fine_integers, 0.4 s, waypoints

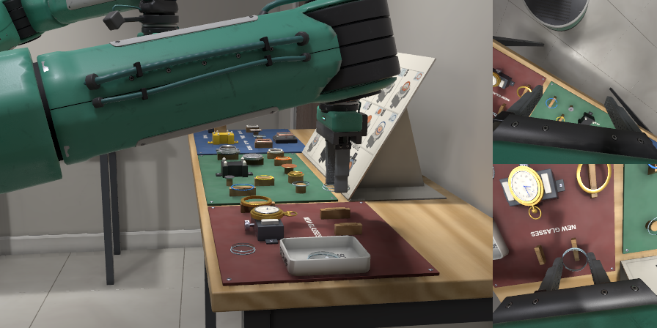R 693 -15 65, 0 0 -100, 38 92 0, 45. L 491 246 183, 0 0 -100, 0 100 0, 110. Camera 72 -802 329, 48 85 -23, 87 -49 0
69312,-1496,6531,6087,30767,-23,4481,49128,24648,18305,-2,-31401,26,11000

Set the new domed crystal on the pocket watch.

60988,-1584,7064,6090,30770,-12,4324,49137,24662,18298,-1,-31410,12,11000
